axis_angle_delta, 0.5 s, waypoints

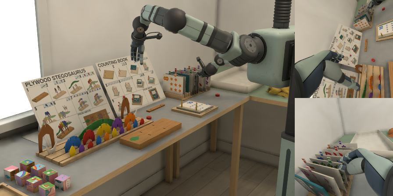R 751 -205 128, 84 21 -51, 24 -97 1, 0, tips 13 35 104, 20 45 105, 4 45 105, -8 34 53. L 530 372 325, 0 0 -100, -91 41 1, 81, tips 13 10 103, 18 -89 104, 3 -89 105, -11 -90 102. Base. Camera -914 1408 694, 76 -57 -30, -60 -80 0

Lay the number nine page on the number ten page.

right position: 0.1 0.0 1.0; thumb: 0.2 1.6 -0.7; index: -0.2 -0.9 -0.4; middle: 0.0 -0.8 -0.4; ring: 0.0 0.0 -0.4
left position: 0.0 0.0 0.0; rotation: 1.00 -0.08 0.01 0.1
base: 0.0 0.0 0.0
